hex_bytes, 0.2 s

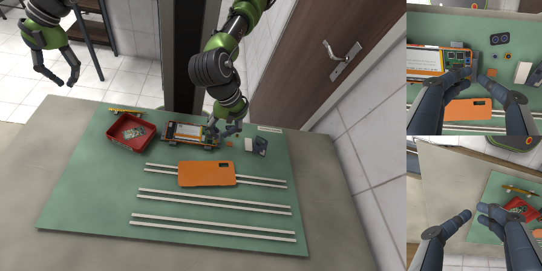R -336 407 434, 7 97 -25, 97 0 26, 8, tips 0 -13 145, 12 12 147, -12 12 147. L 117 487 351, -1 100 0, 99 1 -10, 9, tips 0 14 146, 12 -12 147, -12 -12 147. Base. Camera 1388, 10 82 57, 99 -13 0

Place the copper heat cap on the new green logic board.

800800800800800800F008008008008008008008008008007E68DC7F37F5805811E85800800800800800800800800800800800800
